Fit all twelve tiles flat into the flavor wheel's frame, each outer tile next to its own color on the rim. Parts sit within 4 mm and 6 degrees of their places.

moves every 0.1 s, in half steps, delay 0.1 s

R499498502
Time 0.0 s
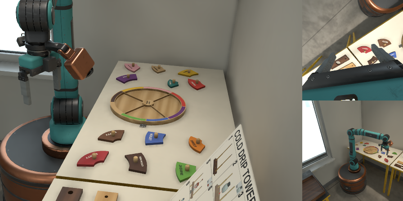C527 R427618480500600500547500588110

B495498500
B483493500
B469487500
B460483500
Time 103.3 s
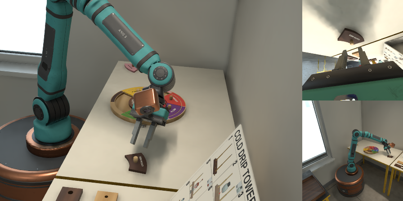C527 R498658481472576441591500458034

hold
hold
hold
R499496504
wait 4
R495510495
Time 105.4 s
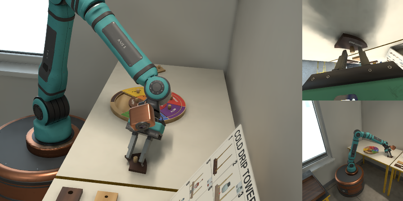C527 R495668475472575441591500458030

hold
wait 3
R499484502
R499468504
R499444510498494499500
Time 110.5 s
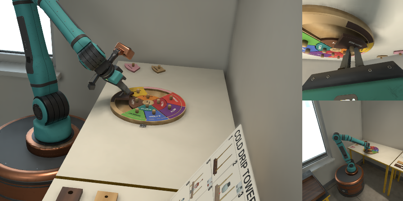C527 R483661586556575535438510578013

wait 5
R498498499
hold
hold
R496504499
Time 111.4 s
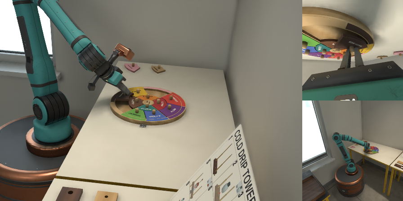C527 R483662586556575535438510578013

R496508499
R495510503
R494506507
R496506507501500502500
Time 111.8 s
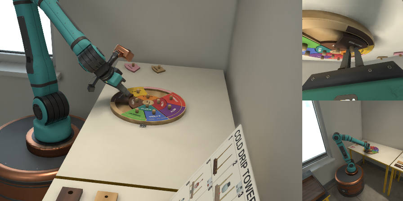C527 R483664586556575535438510578013

R496506505503498503500
R499510502508498508500
R501510498513500512500
R501510498512500510500
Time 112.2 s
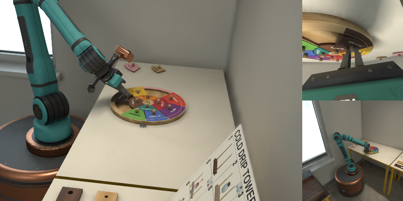C527 R482665586554575537437506578013

R499506498509500507500
hold
R498500499
hold
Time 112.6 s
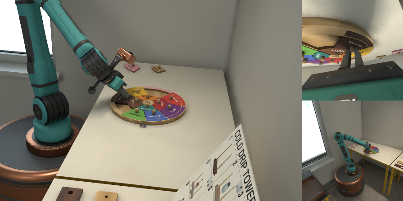C527 R483666586551576541437500578013

hold
R499500502500500500521
hold
hold
hold
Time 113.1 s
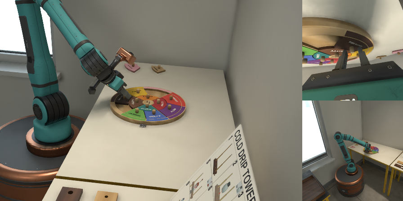C527 R483666586551576541437500578034

R498488499
R498474499
R499456510500498500500
R500440531500494500500
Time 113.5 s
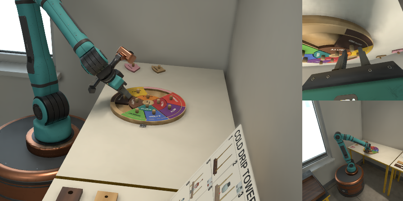C527 R483663586551576541437500578034

R501436563500486500500
R501440598500478500500
R502456627500472500500
R501470644500468500500
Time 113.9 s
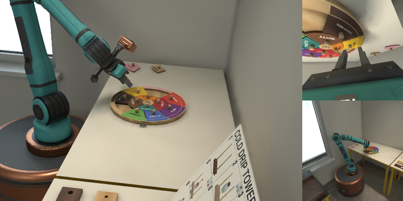C527 R483655596547576545431500573034

R501484652500466500500
R500492656502464501500
R499496658502464501500
R500498656502466501500
